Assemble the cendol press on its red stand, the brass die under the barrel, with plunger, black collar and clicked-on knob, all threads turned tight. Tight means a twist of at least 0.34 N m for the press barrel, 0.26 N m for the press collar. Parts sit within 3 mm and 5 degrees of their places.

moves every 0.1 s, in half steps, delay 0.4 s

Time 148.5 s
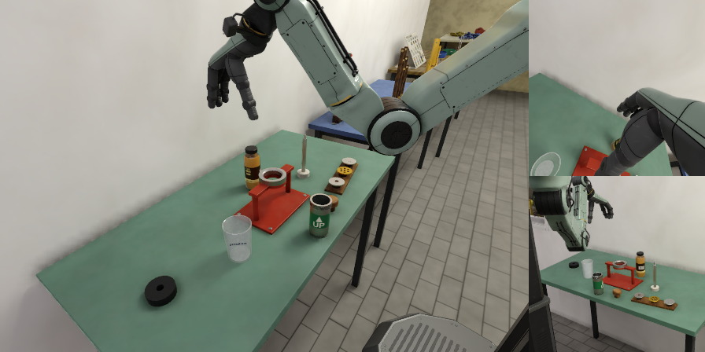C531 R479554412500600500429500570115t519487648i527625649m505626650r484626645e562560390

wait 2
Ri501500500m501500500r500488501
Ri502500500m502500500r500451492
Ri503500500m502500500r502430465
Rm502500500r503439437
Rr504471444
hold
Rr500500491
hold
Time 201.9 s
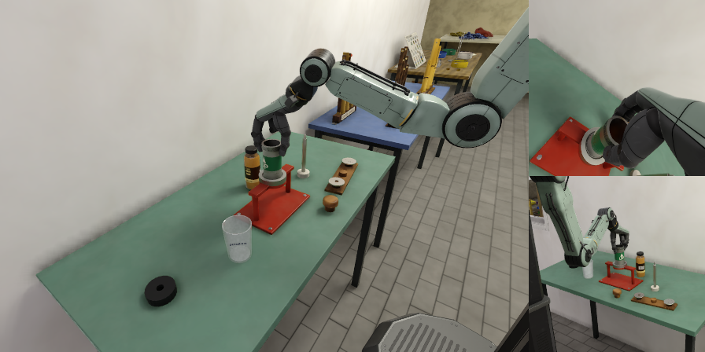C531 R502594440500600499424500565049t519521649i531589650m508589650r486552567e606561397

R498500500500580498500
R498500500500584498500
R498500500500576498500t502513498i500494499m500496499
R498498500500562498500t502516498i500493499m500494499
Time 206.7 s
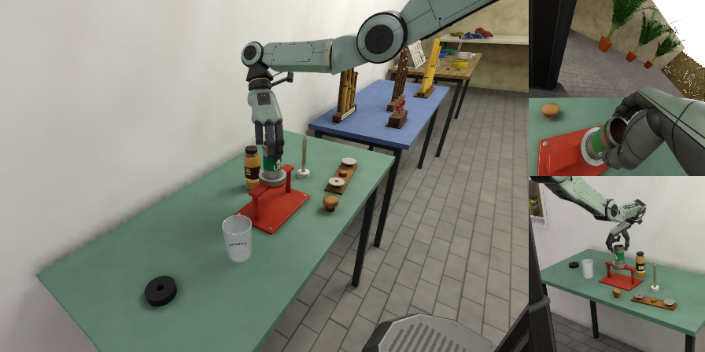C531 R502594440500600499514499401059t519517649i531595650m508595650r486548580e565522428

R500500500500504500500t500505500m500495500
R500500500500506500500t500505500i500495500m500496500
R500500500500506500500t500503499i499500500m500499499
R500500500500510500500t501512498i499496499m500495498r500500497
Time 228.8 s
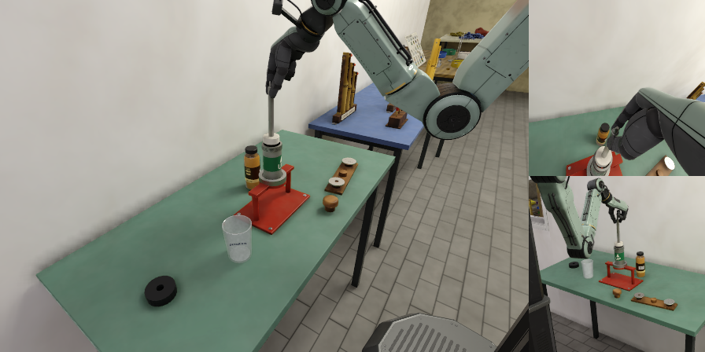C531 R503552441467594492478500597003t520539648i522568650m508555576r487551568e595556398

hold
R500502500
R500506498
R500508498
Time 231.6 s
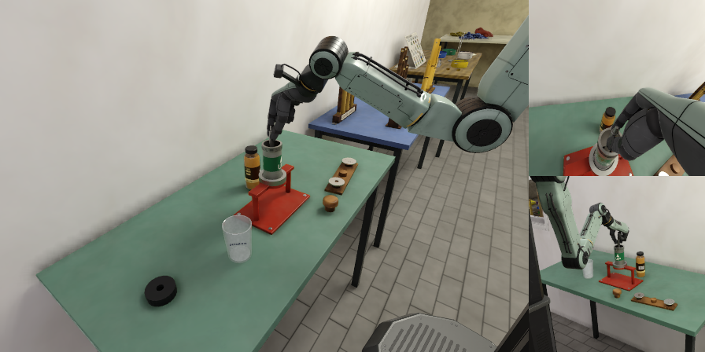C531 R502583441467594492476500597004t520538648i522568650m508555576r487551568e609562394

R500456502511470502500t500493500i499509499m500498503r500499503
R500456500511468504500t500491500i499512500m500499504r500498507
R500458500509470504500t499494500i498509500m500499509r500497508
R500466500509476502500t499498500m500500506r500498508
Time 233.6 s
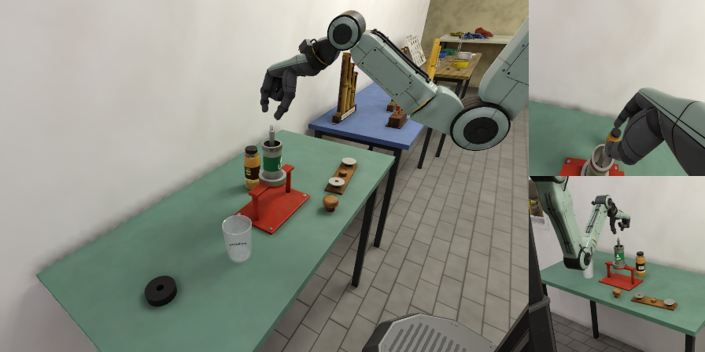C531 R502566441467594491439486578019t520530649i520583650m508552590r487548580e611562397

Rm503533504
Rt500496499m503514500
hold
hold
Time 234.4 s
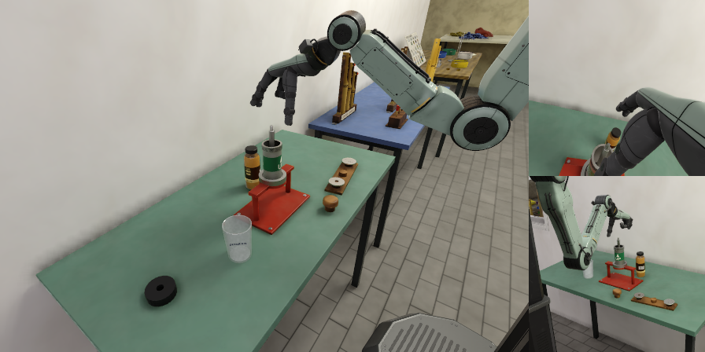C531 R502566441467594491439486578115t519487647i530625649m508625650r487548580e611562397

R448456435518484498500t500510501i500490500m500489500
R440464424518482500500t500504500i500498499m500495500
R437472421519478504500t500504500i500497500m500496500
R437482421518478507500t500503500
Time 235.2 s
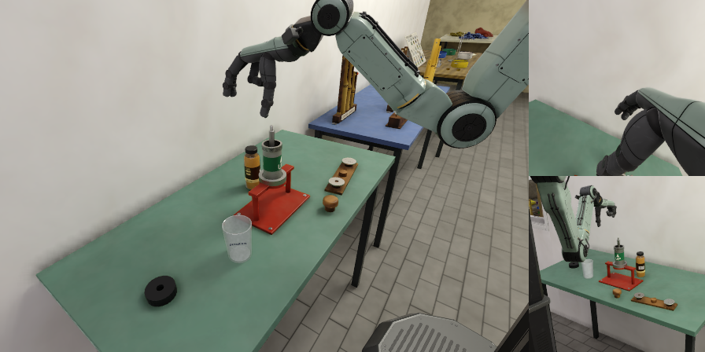C531 R485553420467594503425472560095t520499649i530613650m508613650r487548580e599559393

R436502423505474505500t500499500i500501500m501500500r500499500
R436506423505472503500t500503500i500498500m500498500r500500499
R436510423502472502500t500498500i501501500m500501500r500500501
R436512425502474500500
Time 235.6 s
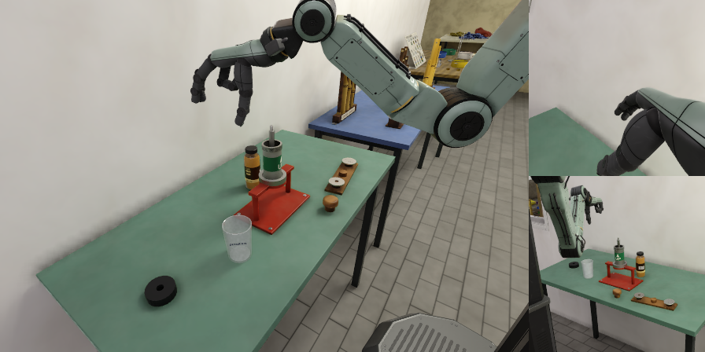C531 R471551403463593504417465543092t520500649i530612650m508611650r487549580e592556388

R434514423503476493500
R435518427503476485500m500501500
R437522431502478479500
R445524439502482481500
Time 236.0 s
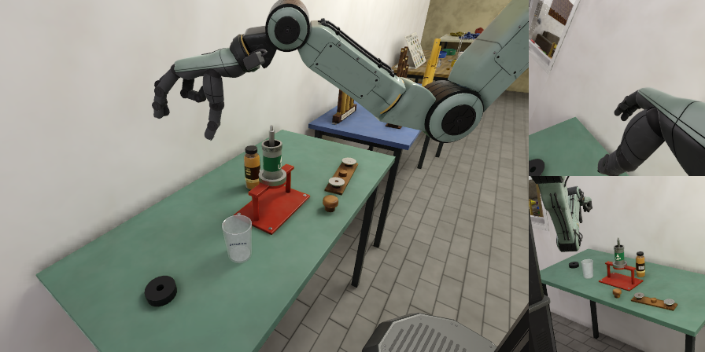C531 R456553386462592500410463524089t520503649i531611650m508610650r487549579e584551385

R453524446503484483500
R458526453503486485500
R466524464502490489500
R479524474501492496500
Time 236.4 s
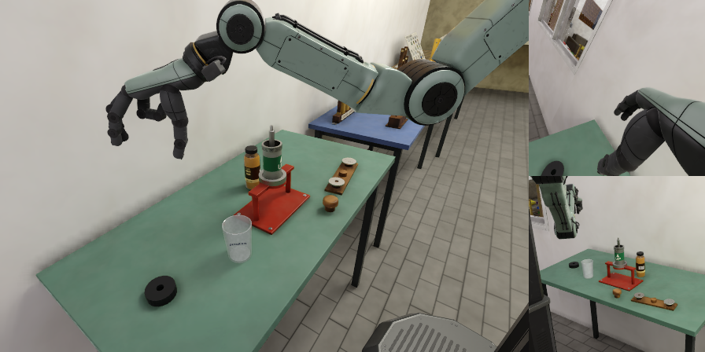C531 R443557370474597498404474507090t520502649i531611650m508611650r487548580e570540380

R487516486
R495508497500498500500
R498500500
hold
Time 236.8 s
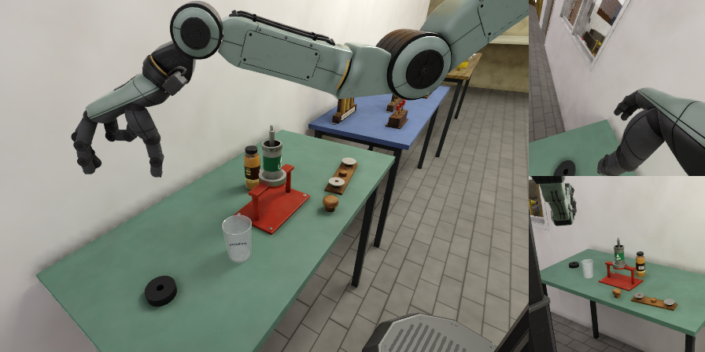C531 R435563360484599498401484497090t520502649i531611650m508611650r487548580e558527376

hold
R500502502
hold
hold
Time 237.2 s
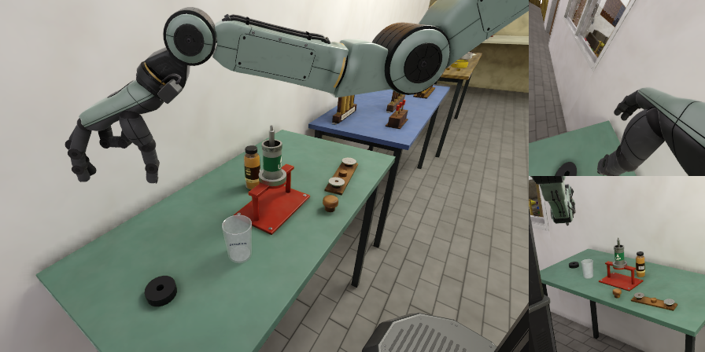C531 R433564359484599498401484495090t520502649i531611650m508611650r487548580e557525375

hold
R500502500
R500508500e500508500
R500518500e500518500
R500526500e500528500
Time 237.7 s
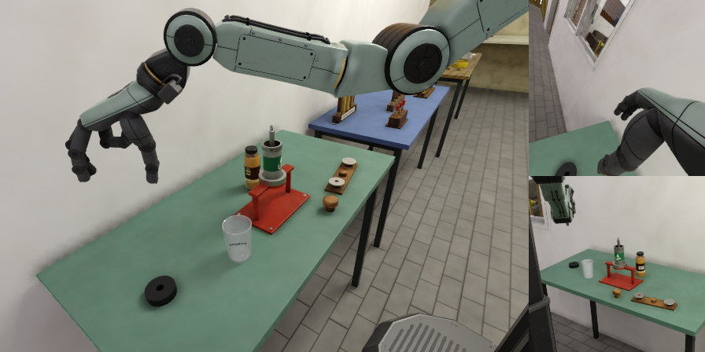C531 R433565359484599498401484496090t520502649i531611650m508611650r487548580e557525376

R500534500e500536500
R500542500e500540500
R500548500e500542500
R500552500e502544500
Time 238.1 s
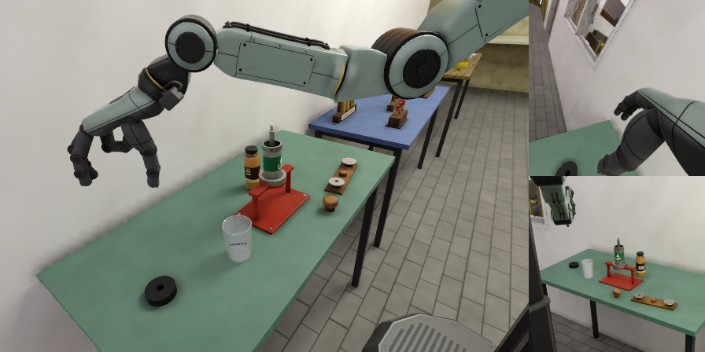C531 R433568359484599498401484496090t520502649i531611650m508611650r487548580e557527376

R502546500e500544500
R502540500e500542500
R500538500e500540500
R500540502e500540500
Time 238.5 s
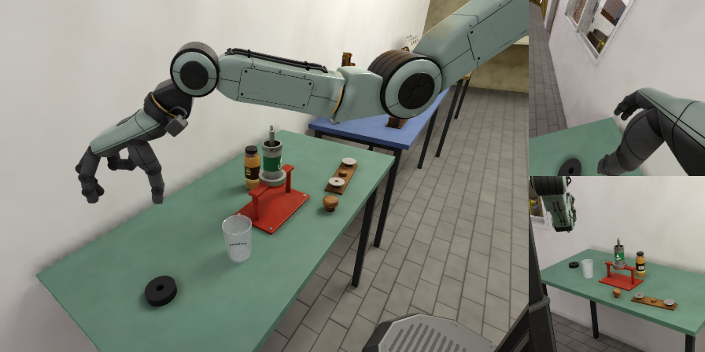C531 R433578359484599498401484496090t520502649i531611650m508611650r487548580e557535375

R500538502e500538500
R500538500e500538500
R500540500e500538500
R500536500e500538500
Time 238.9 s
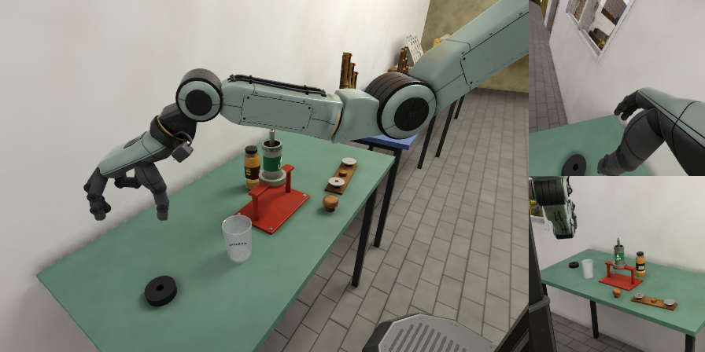C531 R433587359484599498401484496090t520502649i531611650m508611650r487548580e557545375

R500536500e500538500
R500538500e500540500
R502538500e500540500
R500536500e500538500
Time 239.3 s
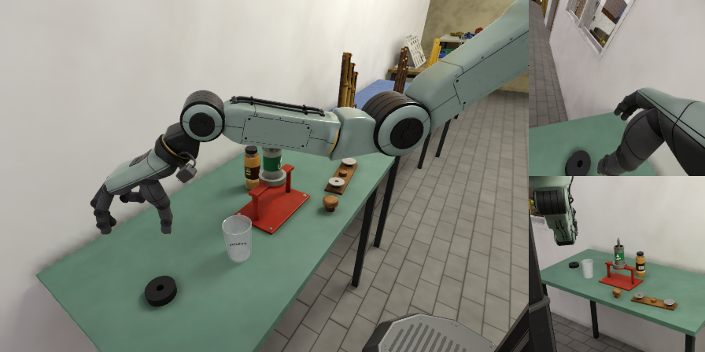C531 R433596359484599498401484496090t520502649i531611650m508611650r487548580e557553376

R500538500e500538500
R500538500e500540500
R500540502e500542500
R500540502e500542500
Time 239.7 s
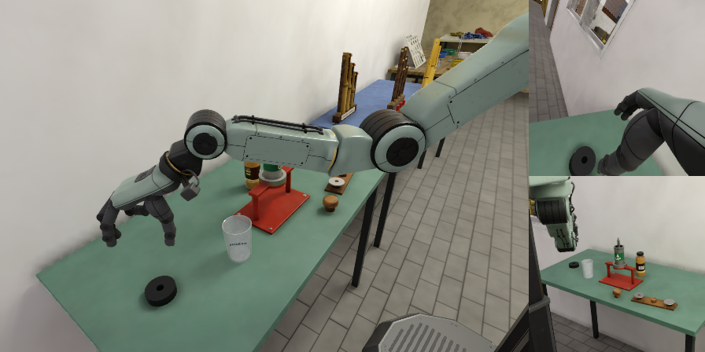C531 R433604359484599498401484496090t520502649i531611650m508611650r487548580e557562376

R500542500e500540500
R502540500e500540500
R502538500e500538500
R500536500e500536500
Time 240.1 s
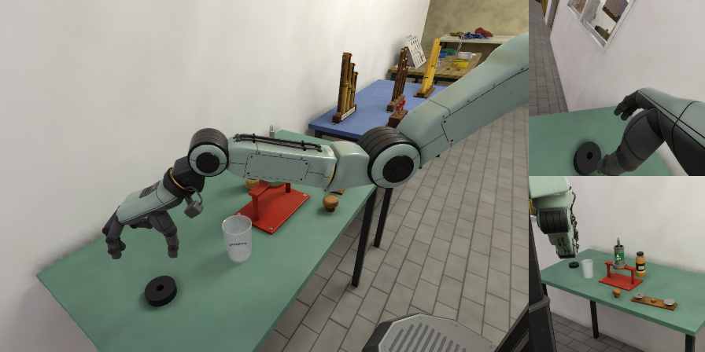C531 R433613359484599498401484496090t520502649i531611650m508611650r487548580e557570376

R500536500e498536500
R500534500e498538500
R500534500e498540500
R500530500e498540500
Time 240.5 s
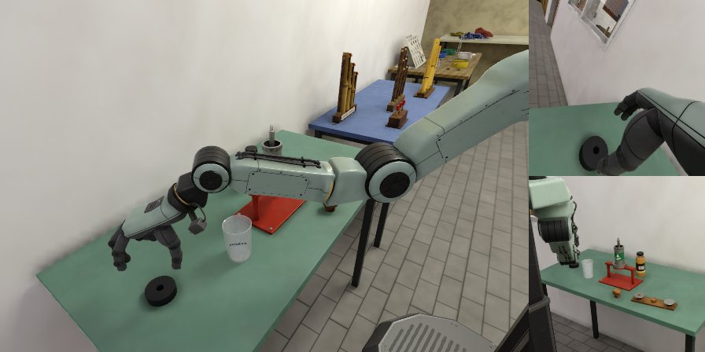C531 R433622359484599498401484496090t520502649i531611650m508611650r487548580e557579376

R500524500e498532500
R500514500e500518500
hold
hold
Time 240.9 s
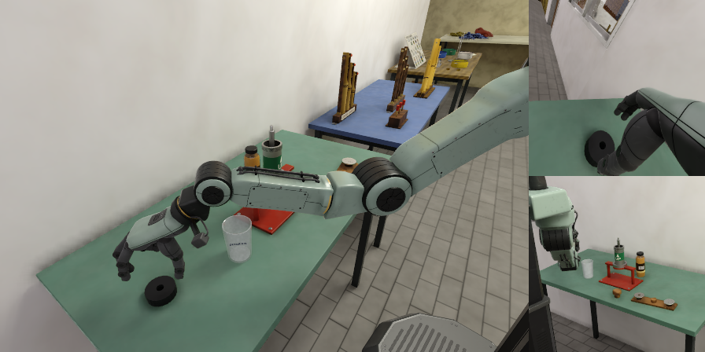C531 R433630359484599498401484496090t520502649i531611650m508611650r487548580e557588376

hold
hold
R498512500500500492500i500499500m500498500
R498520500501500485500t500503500i500496500m500495500
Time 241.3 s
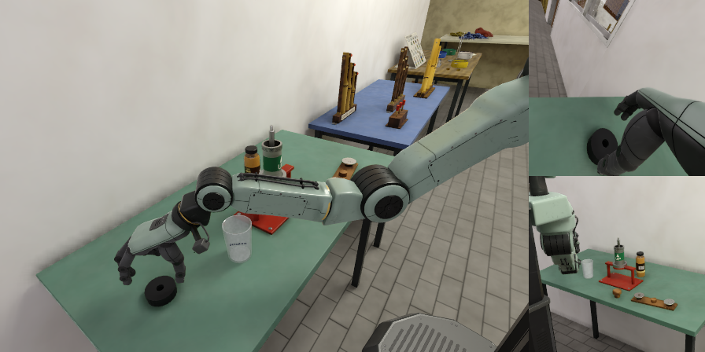C531 R433632359484599498401484496090t520502649i531611650m508611650r487548580e557592375

R498526502503500483500
R498532502503500483500i500496500m500495500
R498532500502500487500t500503500i500496500m500495500
R500530500500500492500i500496500m500495500
R500522500t500503500i500496500m500495500
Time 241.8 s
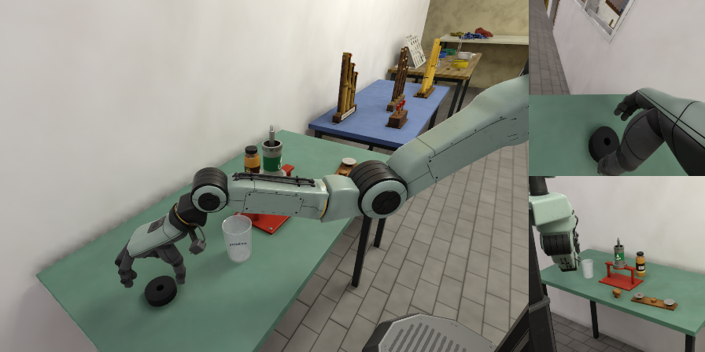C531 R433634359490599499401490496089t520502649i531610650m508609650r487548580e554588375

R500514500t500503500i500496500m500495500
R500508500t500503500i500496500m500495500
Rt500503500i500495500m500495500
Rt500503500i500495500m500495500
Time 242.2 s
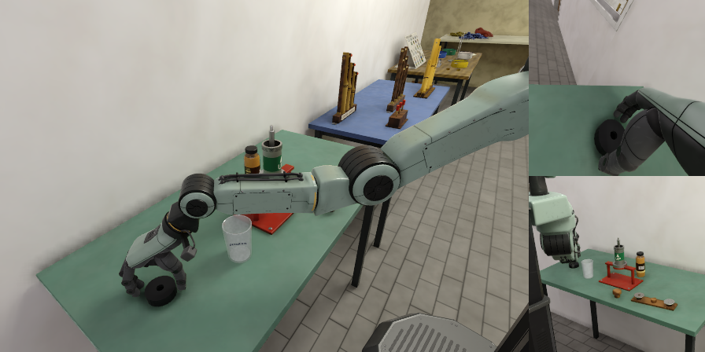C531 R433641359500600500400500495079t520506649i531605650m508603650r487548580e549579375

Rt500503500i500495500m500495500
Rt500504500i500495500m500495500
Rt500499500i500495500m500500499
Ri500495500
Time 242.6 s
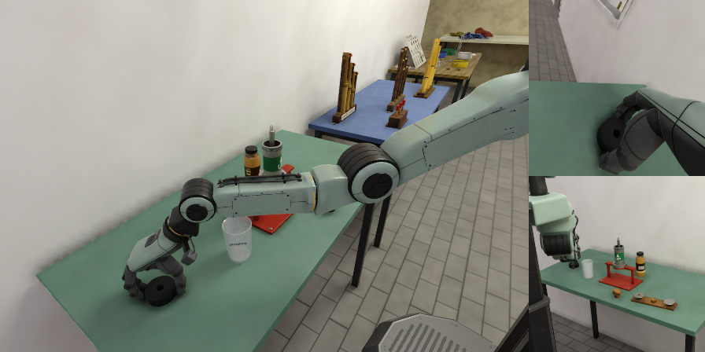C531 R433643359500600500400500495070t520509649i531600650m508597650r487548580e548579375

R500496500i500494500m500501500
R500488500t500506500i500499500m500497500e500488500
R500478502t500514499i499497499m500493499r500500497e500476500
R502470502t501522498i499494498m500490498r500500496e500468500
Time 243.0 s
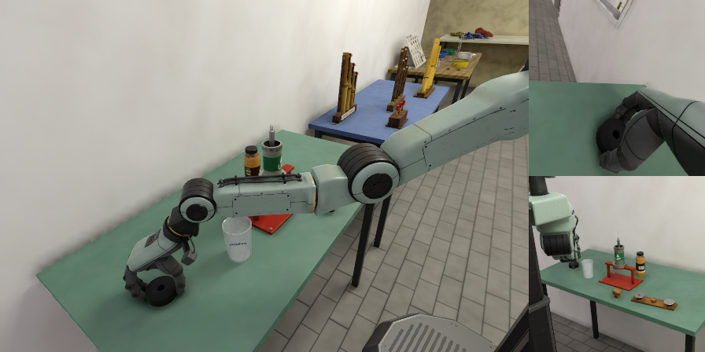C531 R433643359500600500400500495065t520510649i531594650m508594650r487548580e548579375

R502462500i499491498e500462500
R500454500t501520498i499488499m500488498r500500496e500458498
R500448500i499488499e500458500
R500448500t501520498r500500497e500458500
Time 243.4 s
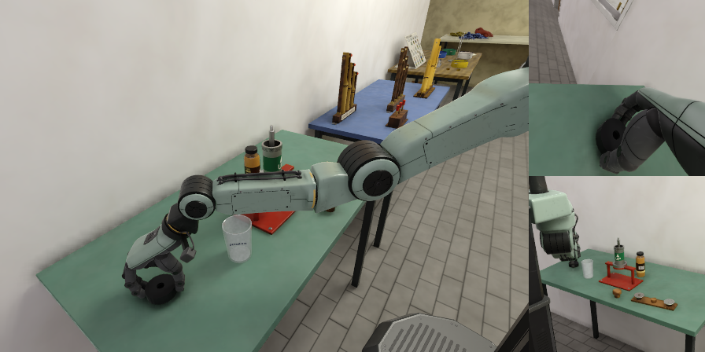C531 R433641359500600500400500495063t519510649i531592650m508593650r487548579e548576375

R500454500r500501497e500458500
R500458500e500458500
R500460500r500501497e500458500
R500460500e500460500
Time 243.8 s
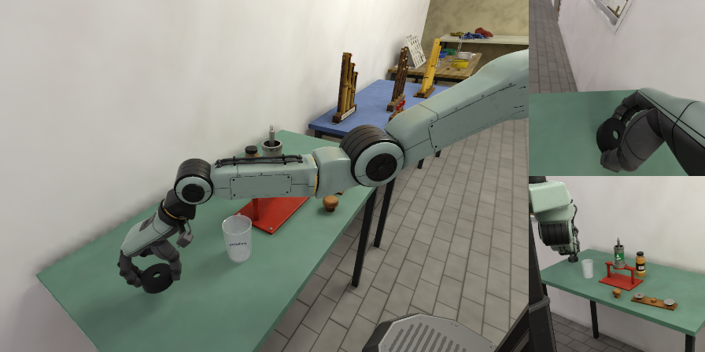C531 R433631359500600500400500495061t520512649i531591650m508592650r487549574e549568375

R500460500r500501497e500460500
R500462502e500460500
R500460502e500460500
R502460500t502521498r500501499e500460500
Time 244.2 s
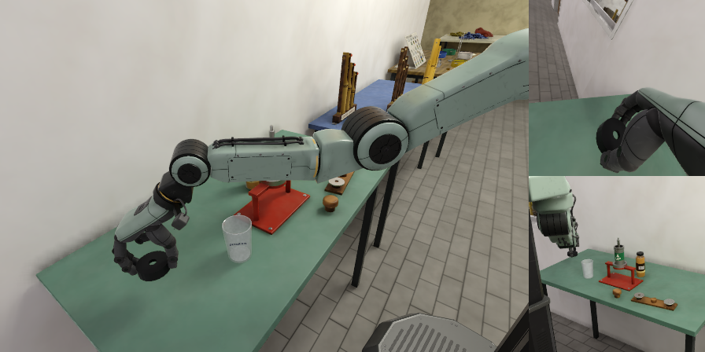C531 R433621359500600500400500495061t520512649i531591650m508592650r487550571e549559375

R502458500e500458498
R500456500e500456498
R500458500e500458500
R500458500e500458500
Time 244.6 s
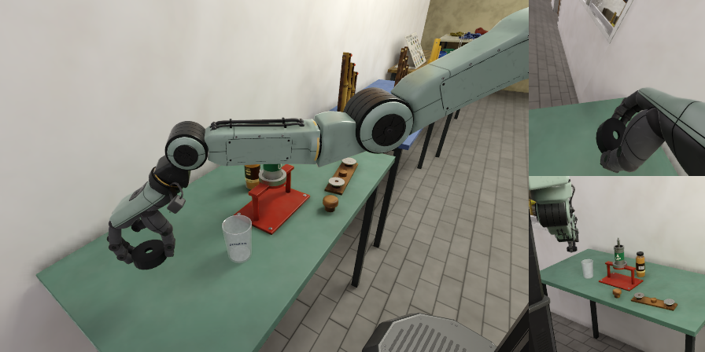C531 R433612359500600500400500495061t520512649i531591650m508592650r487551568e549550375

R500458500e500458500
R500456500e500458500
R500458500e500458500
R500460500e500460500
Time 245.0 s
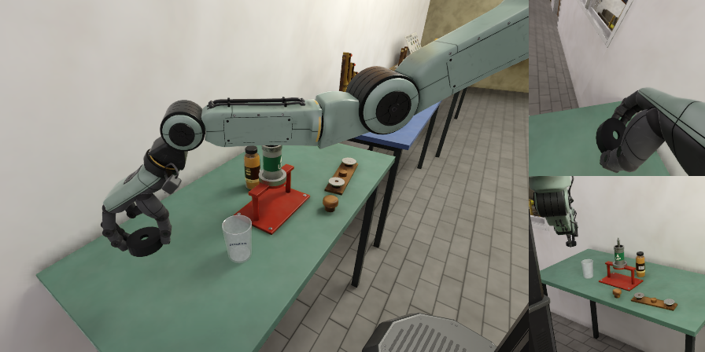C531 R433603359500600500400500495061t520512649i531591650m508592650r487551567e549540375

R500462500e500462500
R502462502e500462500
R502460502e500458500
R500456500e500456500
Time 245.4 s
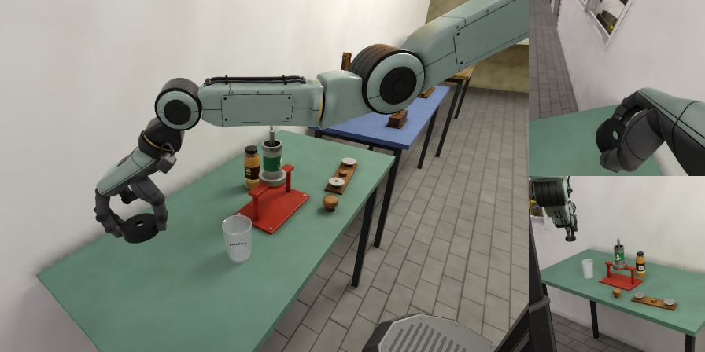C531 R433594359500600500400500495061t520512649i531591650m508592650r487551567e549531375

R500458500e500458498
R500462500e500458498
R500472500e498456498
R500482500e498470500
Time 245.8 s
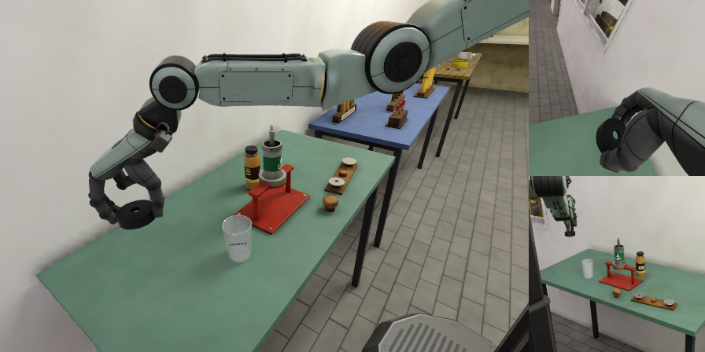C531 R433585359500600500400500495061t520512649i531591650m508592650r487551567e549523375

R502492500e500488500
hold
hold
R500494502
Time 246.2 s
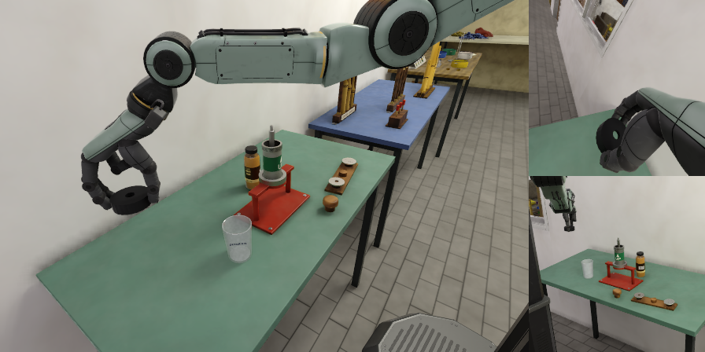C531 R433577359500600500400500495061t520512649i531591650m508592650r487551567e549513375

R508480511500500502500
R516466519501498504500
R521464526499498506500
R527468531498498509500
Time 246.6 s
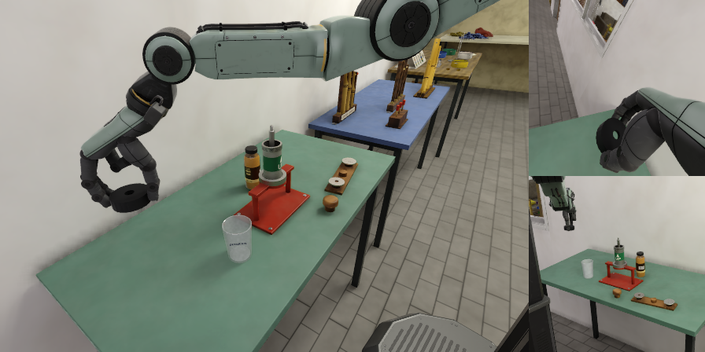C531 R433576359500600500400500495061t520512649i531591650m508592650r487551567e549511375

R531474533498496511500
R531476535500496512500
R534478538499496515500
R541480545500496520500
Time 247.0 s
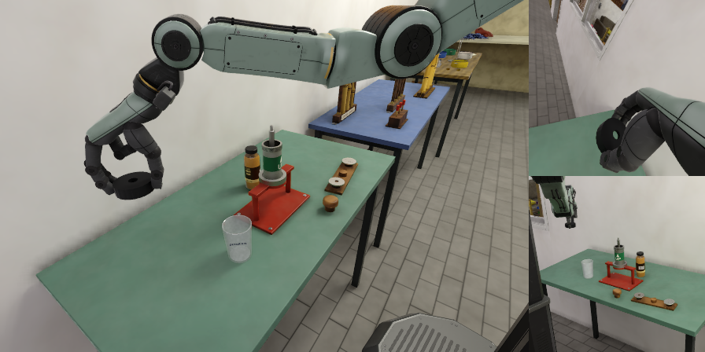C531 R436570362497600500400497495061t520512649i531591650m508592650r487551567e553520377

R549482552501496524500
R557482560503494524500
R563484571503492526500
R566486577504492522500
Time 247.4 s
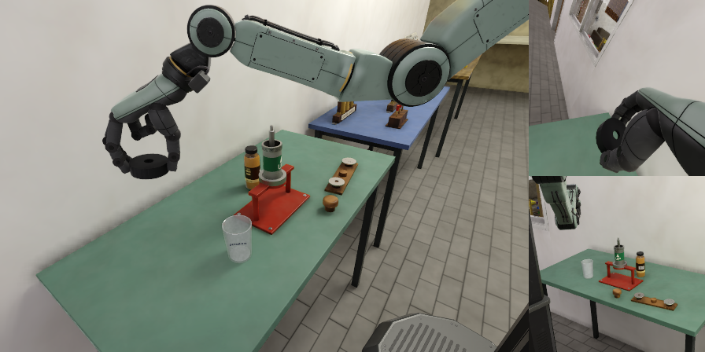C531 R443565370487599499401487492061t520512649i531591650m508592650r487551567e563533382

R566490579507494513500
R564492579509494504500
R565496581508492500500
R564498579507492496500
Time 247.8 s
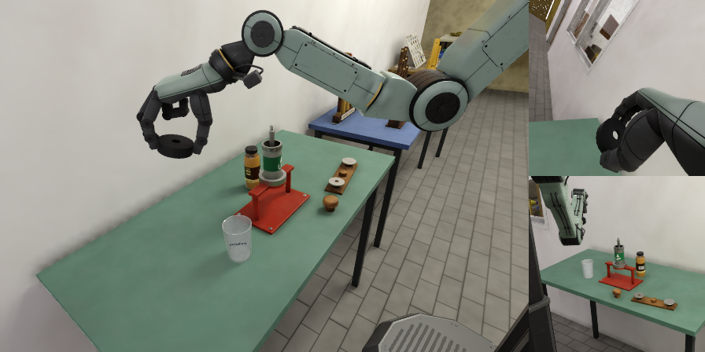C531 R454561383468595500406468487061t520512649i531591650m508592650r487551567e580548388

R564502579509494494500
R563504579508494488500
R561506580504494479500
R556508579500494469500
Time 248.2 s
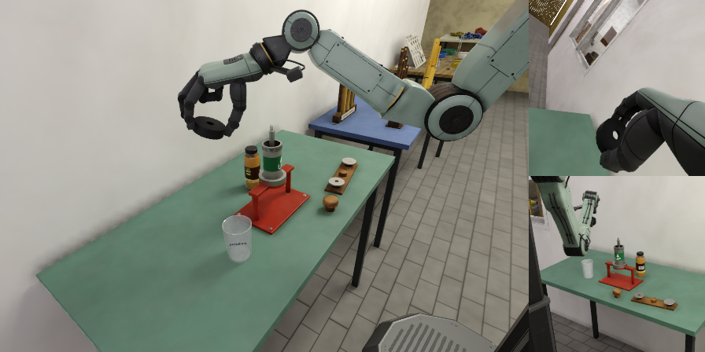C531 R469558400461592503409463480061t520512649i531591650m508592650r487551567e593555394

R550512576497494464500
R547514572495494464500
R549520572493494467500
R545522563495494473500
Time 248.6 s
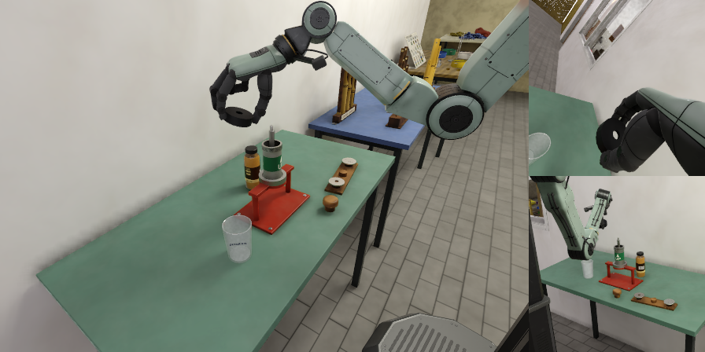C531 R483559417469595506408471474061t520511649i531591650m508592650r487551567e597557400

R536520546497496484500
R521514526
R511508512
R503504504502500498500
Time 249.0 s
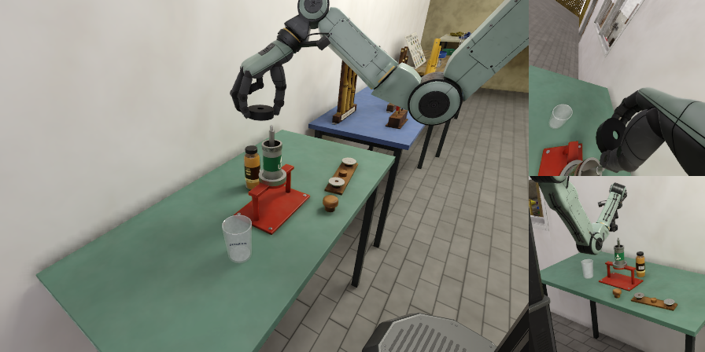C531 R495563433493600502405493471061t520512649i531591650m508592650r487551567e592552410

R500502502
hold
hold
Rt500521498m500489497
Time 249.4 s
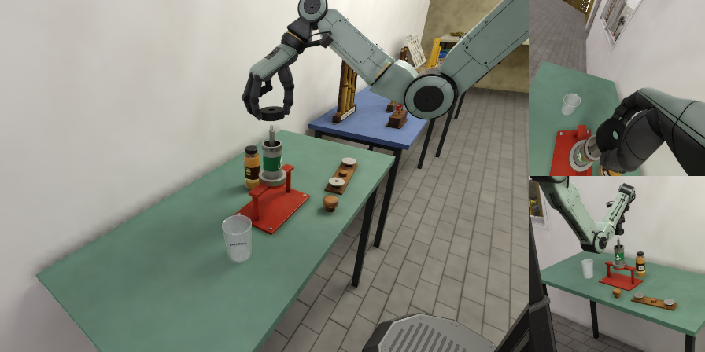C531 R501566440499600500405499469061t520512649i531591650m508592650r487551567e593551414

hold
hold
R498514498
R496532499
